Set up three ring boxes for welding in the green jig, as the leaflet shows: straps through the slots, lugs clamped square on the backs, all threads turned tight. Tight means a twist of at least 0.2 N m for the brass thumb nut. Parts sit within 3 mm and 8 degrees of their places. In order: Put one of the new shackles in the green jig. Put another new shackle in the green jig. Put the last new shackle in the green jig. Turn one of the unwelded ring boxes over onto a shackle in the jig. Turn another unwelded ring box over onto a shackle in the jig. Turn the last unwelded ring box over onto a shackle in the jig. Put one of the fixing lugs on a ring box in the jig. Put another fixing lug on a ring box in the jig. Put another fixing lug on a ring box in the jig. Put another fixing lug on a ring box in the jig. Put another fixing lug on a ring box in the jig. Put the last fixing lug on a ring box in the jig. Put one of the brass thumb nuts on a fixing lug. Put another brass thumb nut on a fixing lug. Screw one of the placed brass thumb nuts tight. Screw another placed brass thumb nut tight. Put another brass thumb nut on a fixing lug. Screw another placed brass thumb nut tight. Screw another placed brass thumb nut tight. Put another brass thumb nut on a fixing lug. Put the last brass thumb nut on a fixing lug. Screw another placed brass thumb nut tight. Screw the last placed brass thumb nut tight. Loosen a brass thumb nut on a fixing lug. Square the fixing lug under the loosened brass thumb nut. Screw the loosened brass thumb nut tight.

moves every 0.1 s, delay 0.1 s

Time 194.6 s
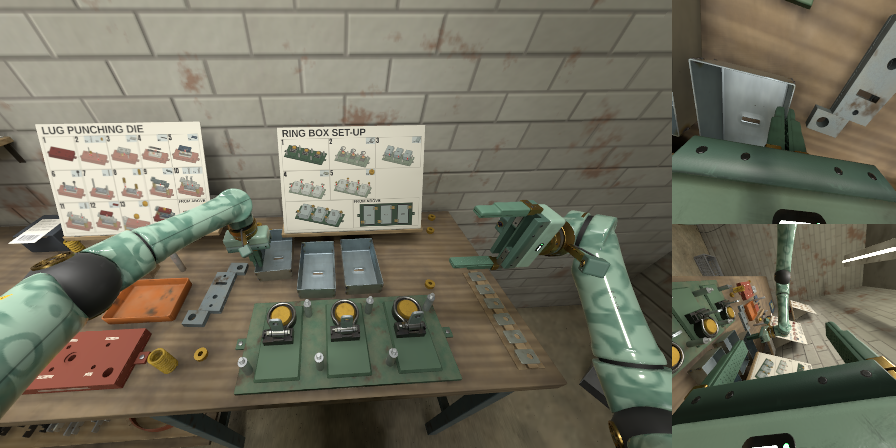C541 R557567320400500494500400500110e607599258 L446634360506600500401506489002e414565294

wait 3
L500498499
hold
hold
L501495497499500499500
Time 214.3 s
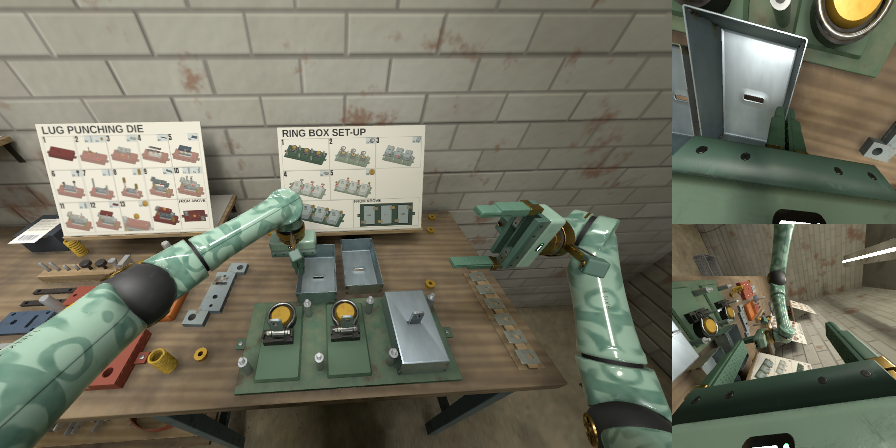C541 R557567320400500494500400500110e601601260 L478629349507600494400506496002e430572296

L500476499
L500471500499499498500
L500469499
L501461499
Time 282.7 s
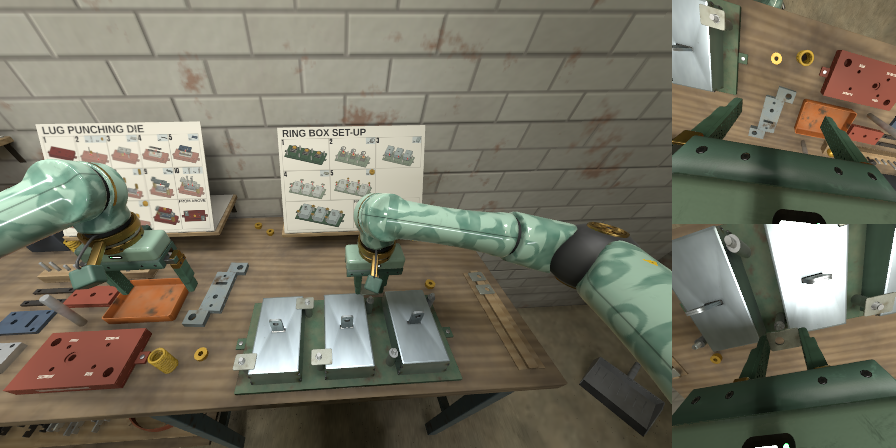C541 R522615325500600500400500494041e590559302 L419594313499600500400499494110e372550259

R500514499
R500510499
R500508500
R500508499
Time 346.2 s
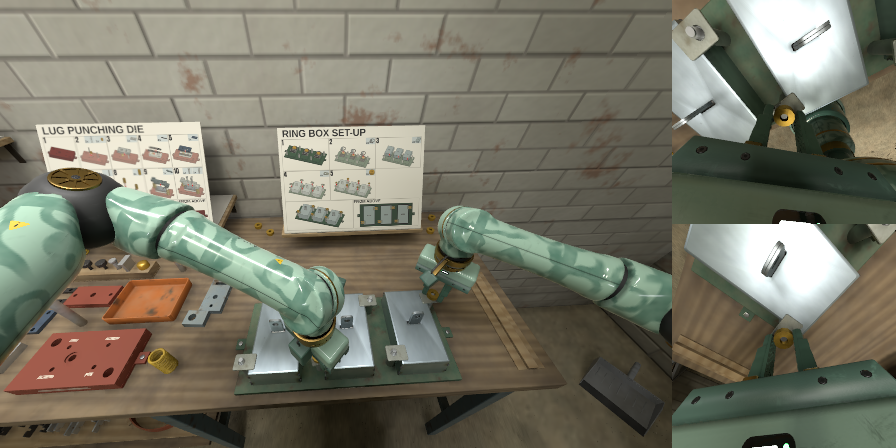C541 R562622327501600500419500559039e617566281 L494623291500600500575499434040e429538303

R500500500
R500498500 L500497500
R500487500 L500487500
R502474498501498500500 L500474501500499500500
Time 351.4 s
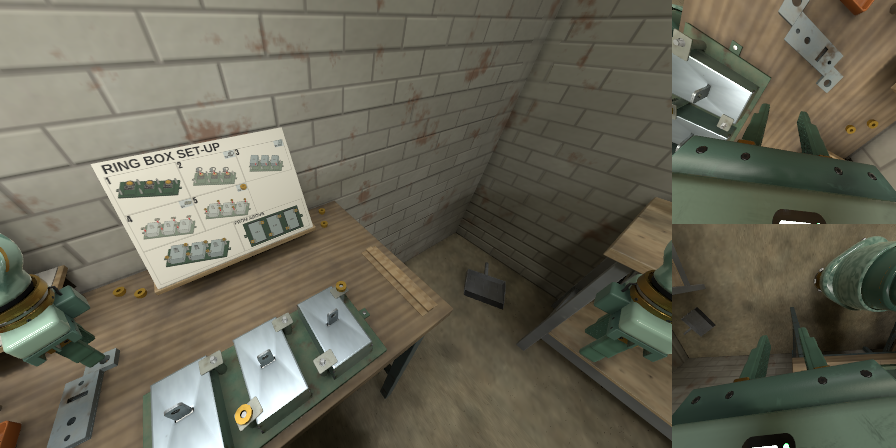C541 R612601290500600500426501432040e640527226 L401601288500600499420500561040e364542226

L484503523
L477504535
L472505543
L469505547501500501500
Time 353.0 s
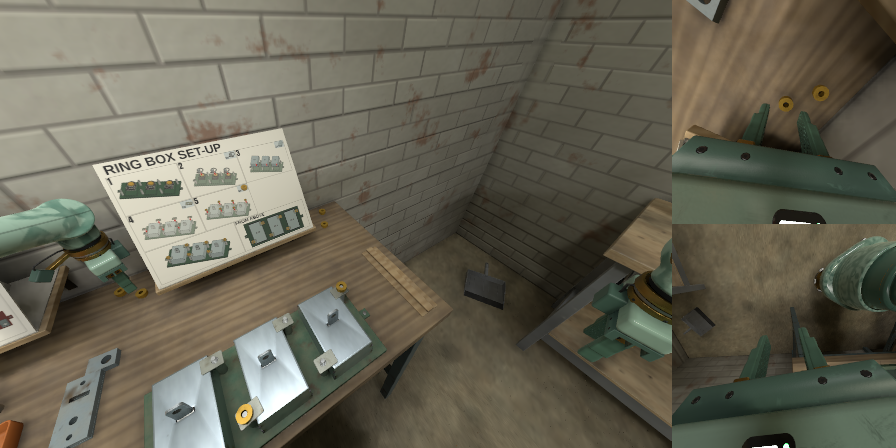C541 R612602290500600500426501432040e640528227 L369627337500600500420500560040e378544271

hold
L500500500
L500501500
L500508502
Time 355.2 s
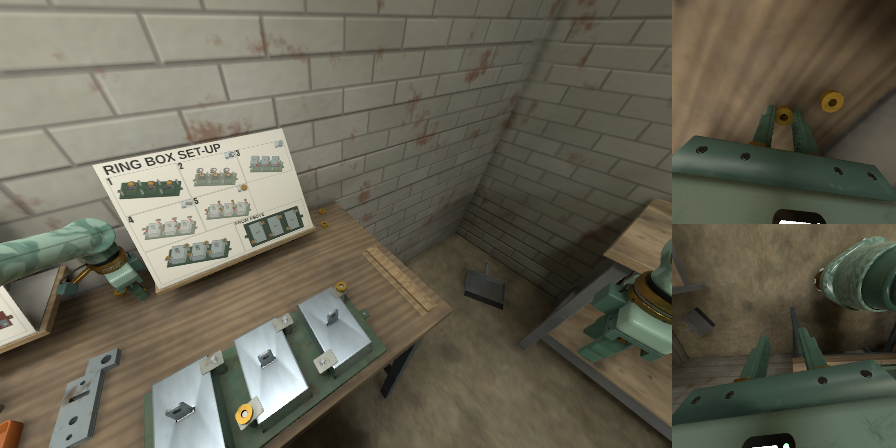C541 R612602290500600500426501432040e640528227 L369641339500600500421500561024e383553276

L500475500e491481494
L500462499e489477490
L500453498e489476488
L500448498e490475488
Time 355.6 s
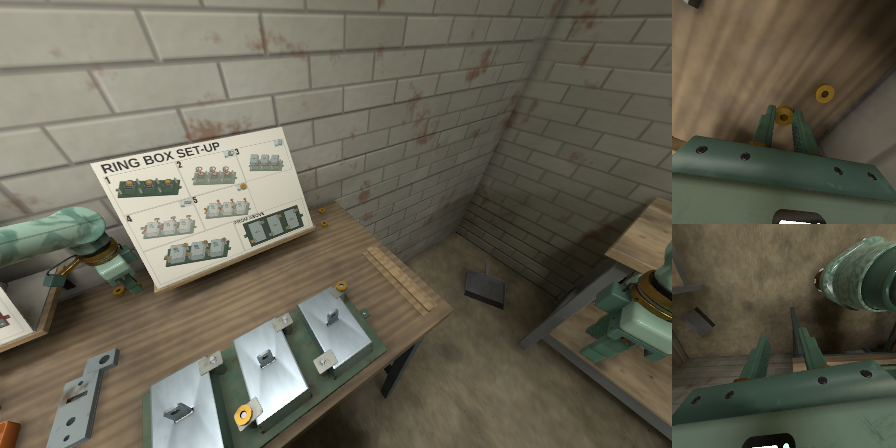C541 R612601290500600500426501432040e640527226 L369630339500600500421500561024e380545273

L502448496e491475488
L510457484499499499500
L519469470
L525483460499500499500
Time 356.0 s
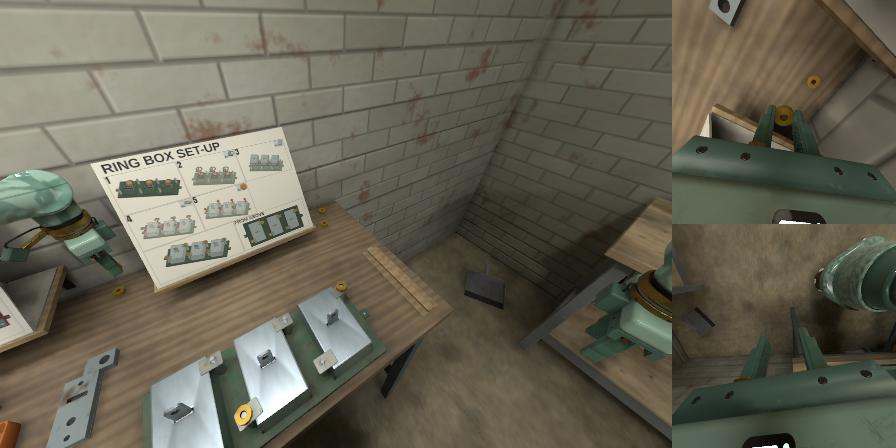C541 R612601290500600500426500432040e640527226 L371609336500600501421499561024e375535265

L529492456
L530496454
L530496454
L530496454
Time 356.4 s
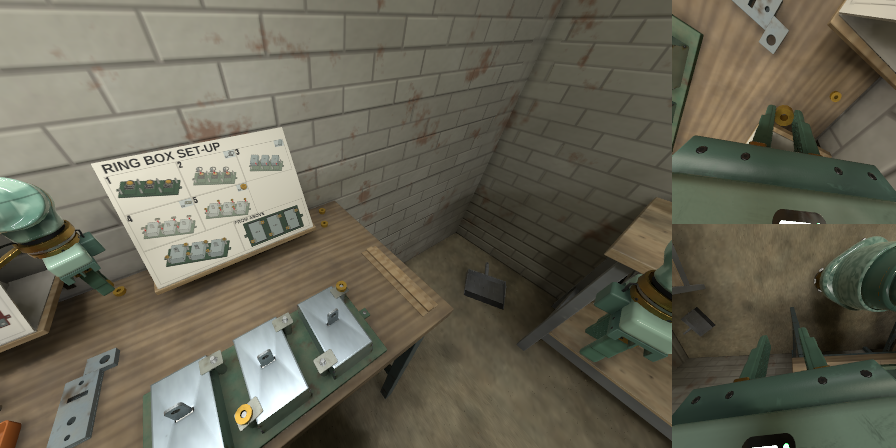C541 R612601290500600500426500432040e640527226 L382604318499600501421499561024e367534248

L530496454
L530496456498500499500
L528496459
L522497467499500499500
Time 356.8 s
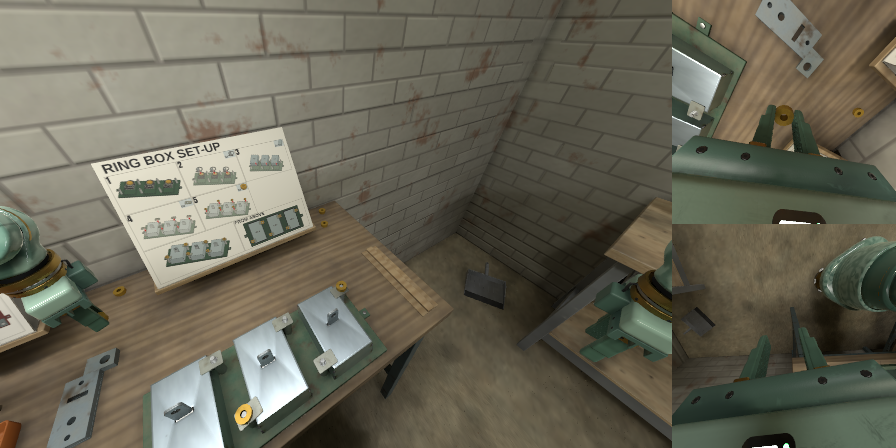C541 R612601290500600500426501432040e640527226 L394602299499600501421499561024e364538233

L515498477
L508499487
hold
hold
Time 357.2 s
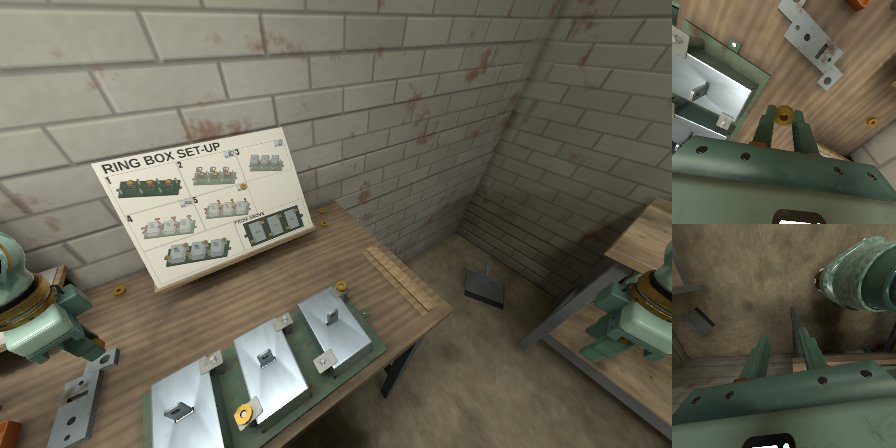C541 R612601290500600500426501432040e640527226 L401601288500600501421500561024e364541226

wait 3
L500500500
hold
L500500500
hold
hold
B500499502
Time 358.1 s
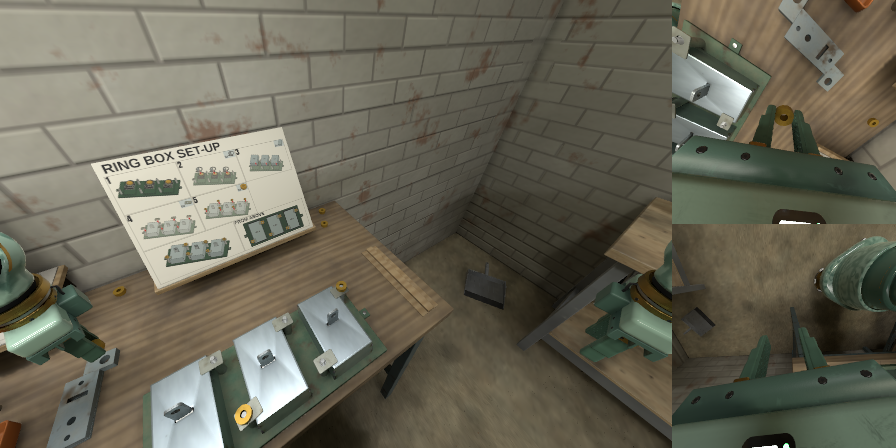C541 R612601290500600500426501432040e640527226 L401601288500600500421500561024e364541226

B500498508
B500496517
B500493527
B500491537
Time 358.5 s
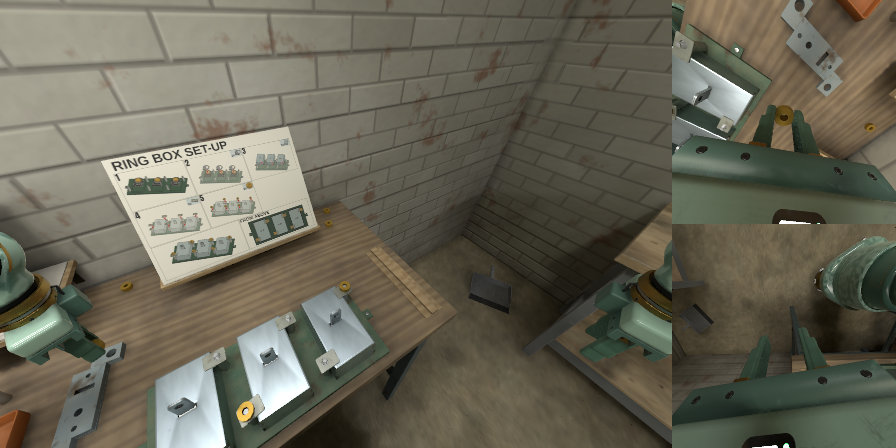C541 R612601290500600500426501432040e640527225 L401601288500600500421500561024e364541228

B500489545
B500487553
B501485559
B501483566
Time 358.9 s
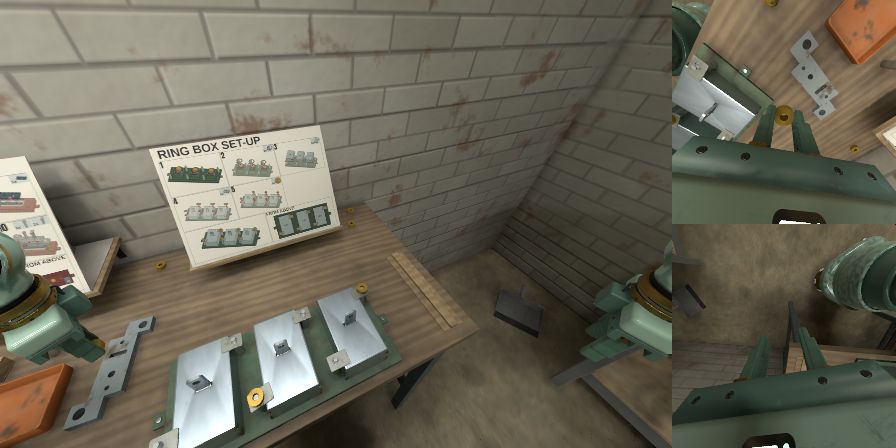C541 R612601290500600500426501432040e640527223 L401601288500600500421500561024e363541230

B500482571
B500481576
B501480579
B501479582
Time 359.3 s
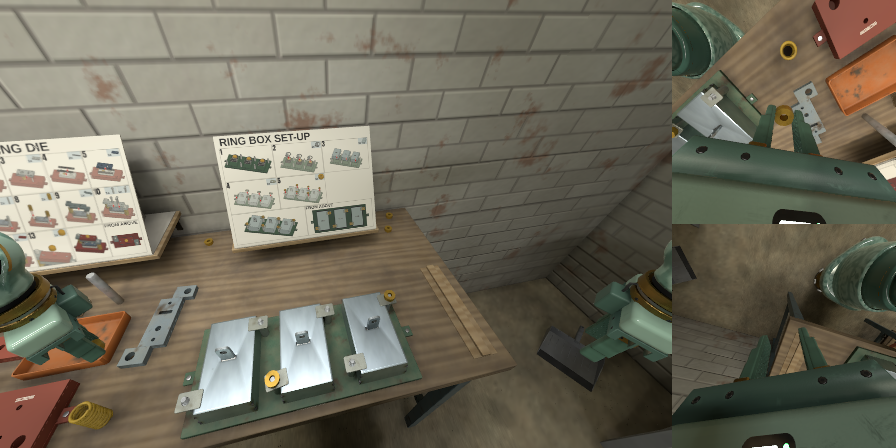C541 R612601290500600500426501432040e639527222 L401601288500600500421500561024e363541231

L501500501 B501480580
B501480580
B501480579
B501481576
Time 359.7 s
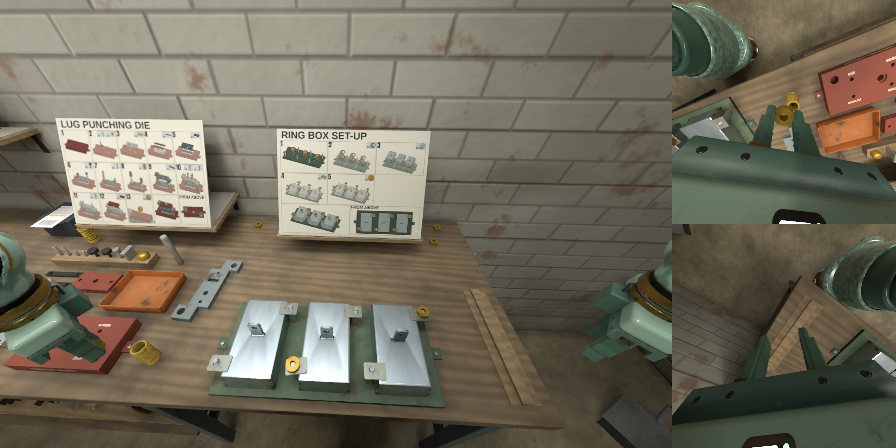C541 R612601290500600500426500432040e639527222 L401601288500600500421500561024e363541231

B501482571
B501483568
B500484562
B500486554
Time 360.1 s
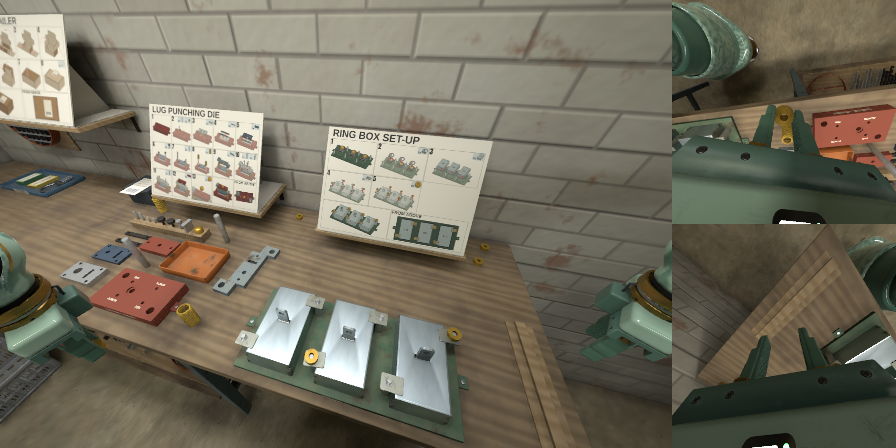C541 R612601290500600500426500432040e639527223 L401601288500600500421500561024e363541230

B500488548
B500491539
B500493530
B500495520
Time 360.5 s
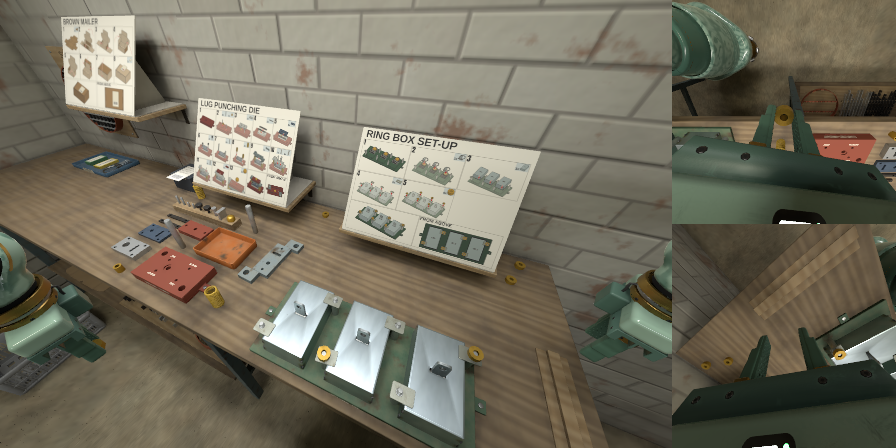C541 R612601290500600500426500432040e640527225 L401601288500600500421500561024e363541228

B500497511
hold
hold
hold
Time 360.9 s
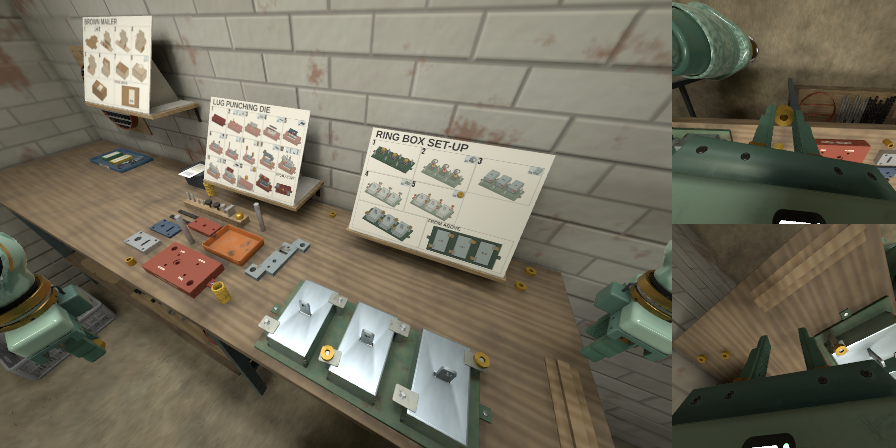C541 R612601290500600500426500432040e640527226 L401601288500600500421500561024e364541226

R505501512
R511503525
R516505538500499500500
R519505547
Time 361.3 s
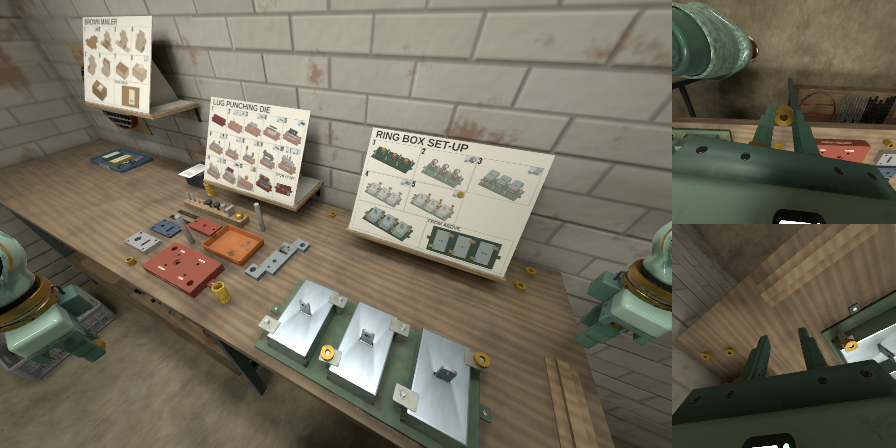C541 R615602297500600500426500432040e641530230 L401601288500600500421500561024e364541227

R521506552500499500500
R521506554
R521506554501499499500
R522506554501499499500
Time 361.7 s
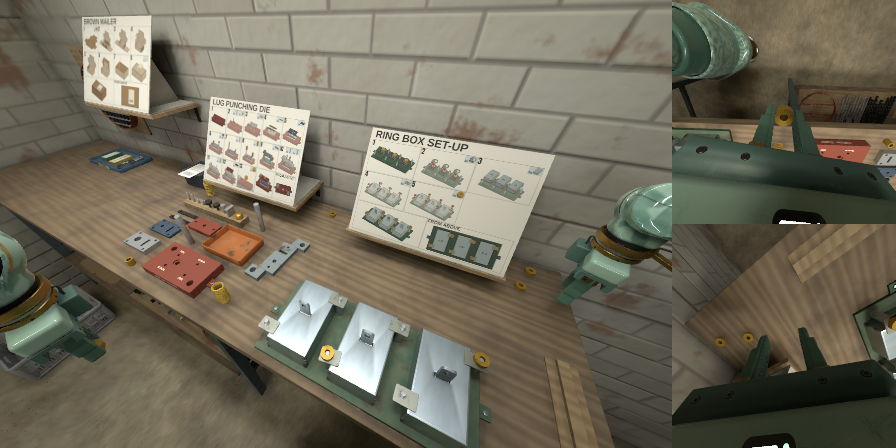C541 R624605320499600499427499431040e639543247 L401601288500600500421500561024e364541226

R522508553
R520514550501499499500
R513529534
R507542516
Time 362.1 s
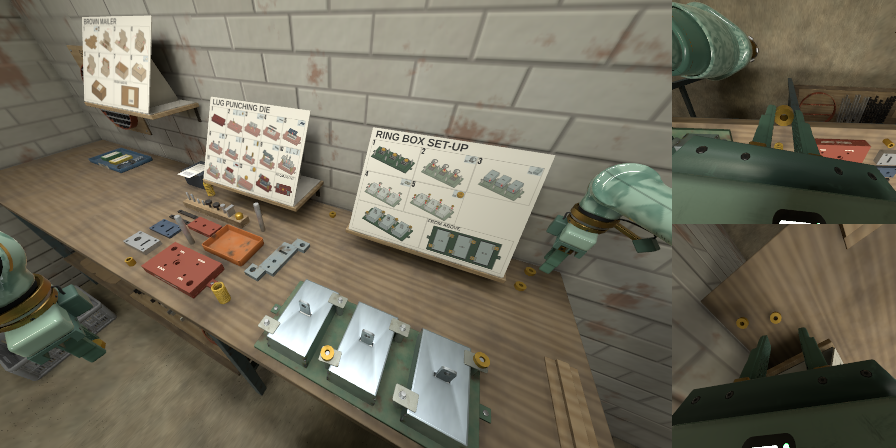C541 R633610341498600499428498430040e631555267 L401601288500600500421500561024e364541226

R503540506e492513507
R501530501
R501516500
hold
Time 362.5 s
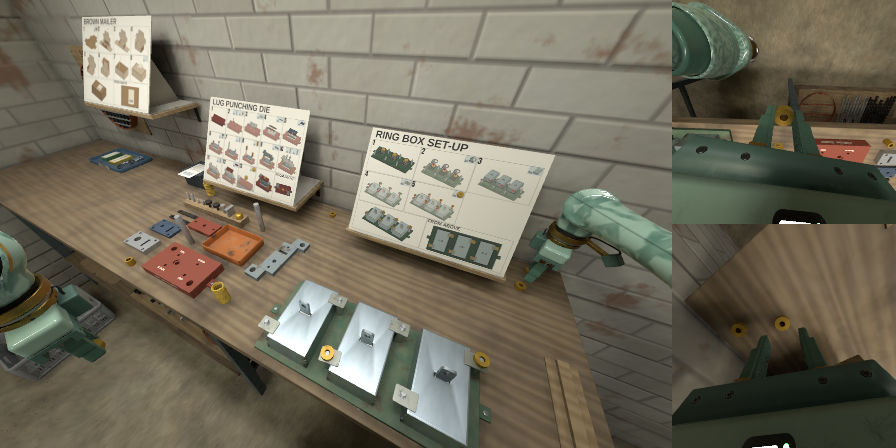C541 R634626343499600500428499430040e626561273 L401601288500600500421500561024e364541226

hold
hold
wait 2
R499499500
R499499501
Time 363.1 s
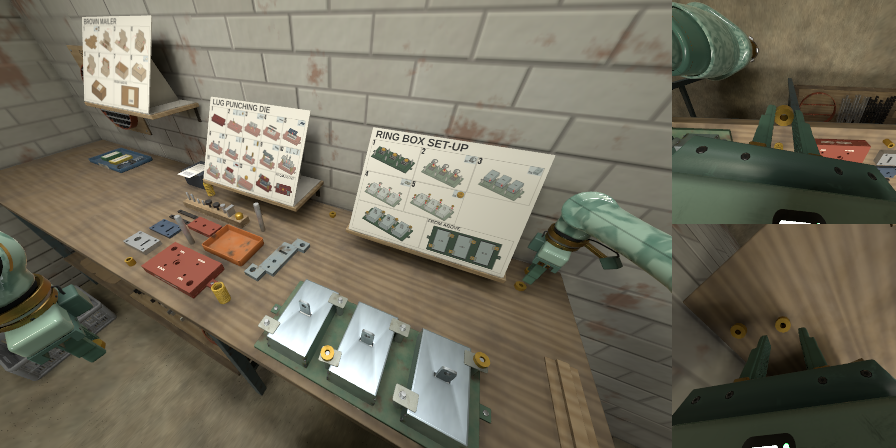C541 R634626344500600500428500430040e626562272 L401601288500600500421500561024e364541226

hold
hold
hold
R501508500
R501517500
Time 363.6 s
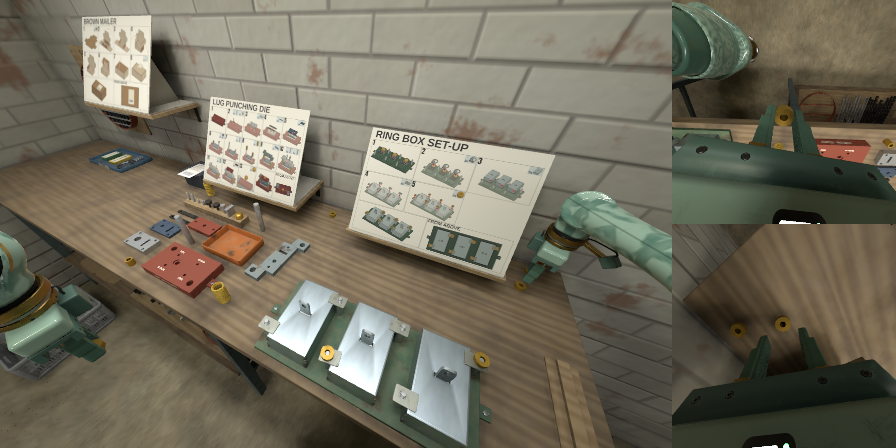C541 R634626344500600500428500430040e626562273 L401601288500600500421500561024e364541226

R501520500
R500518500
R501515499
R500513499
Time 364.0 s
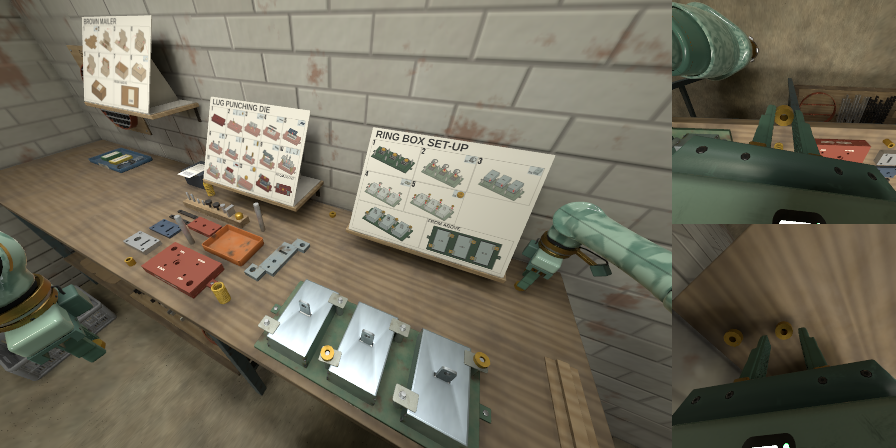C541 R634634344500600500428500430040e624565274 L401601288500600500421500561024e364541226

R500512500
R500510500
R500506499
hold
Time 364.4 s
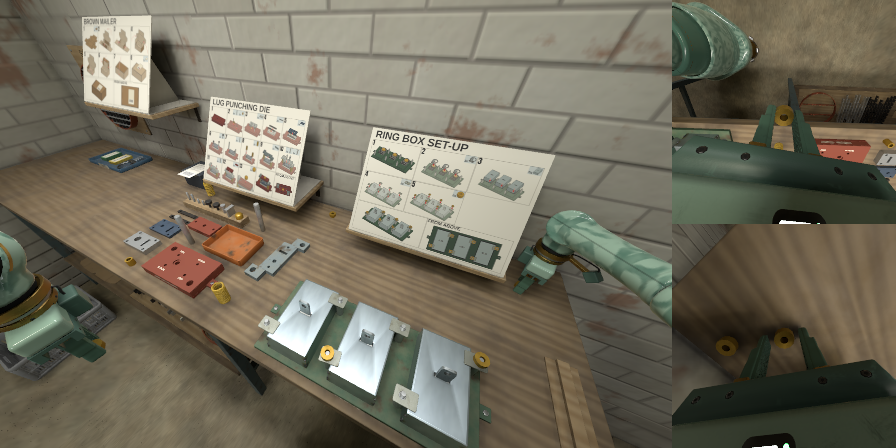C541 R634639344500600500428500430040e622567275 L401601288500600500421500561024e364541226

hold
R500499500500500500460
hold
hold
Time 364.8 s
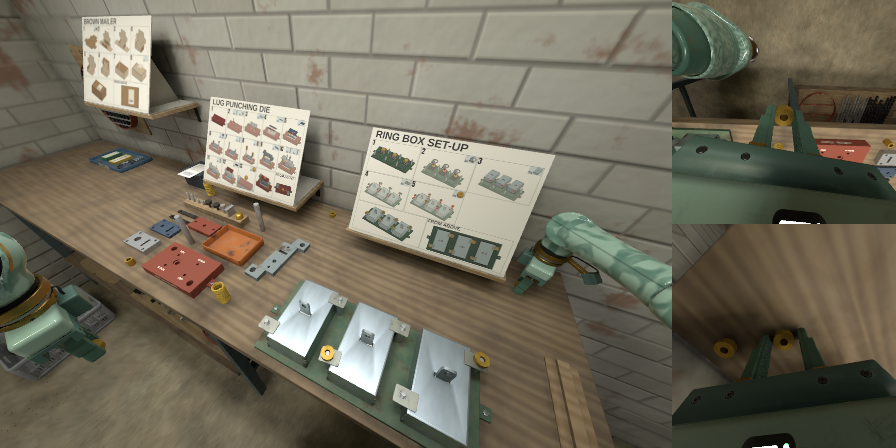C541 R634640344500600500428500430024e622568275 L401601288500600500421500561024e364541226

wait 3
R500487500
R500472500
R500457500
R500448499
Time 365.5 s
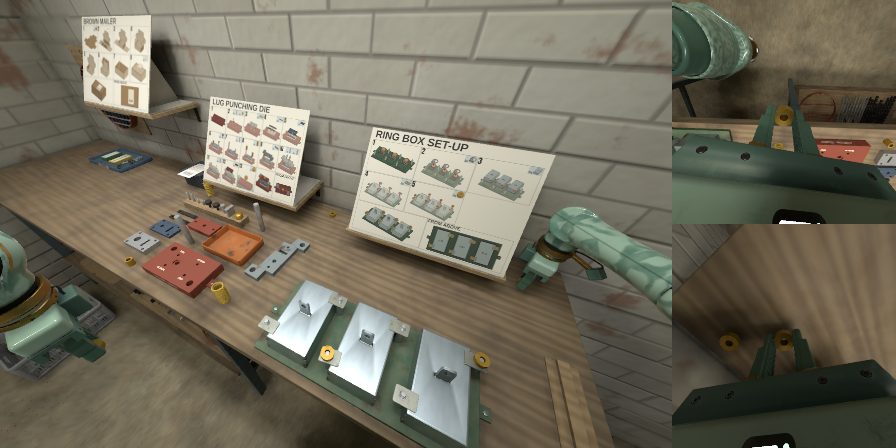C541 R634634344500600500428500430024e624565274 L401601288500600500421500561024e364541226

R500444497
R497446492
R490459476
R482475460
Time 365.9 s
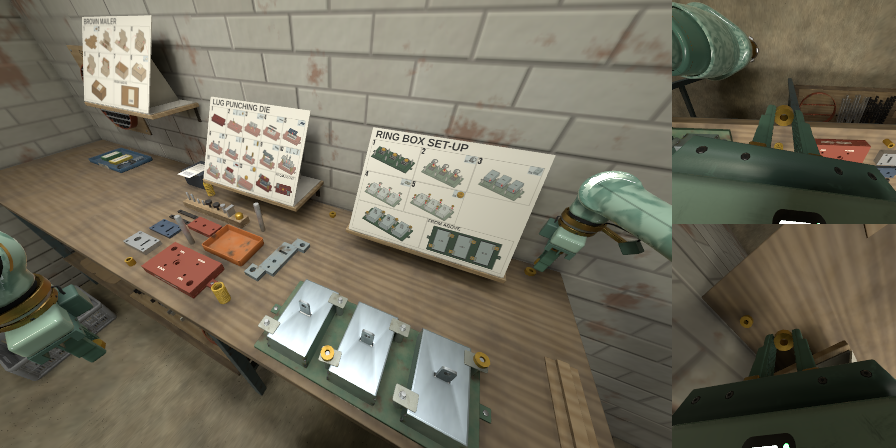C541 R634611343500600501428501430024e629556270 L401601288500600500421500561024e364541226

R477487449
R475492446
R475495447
R475495447
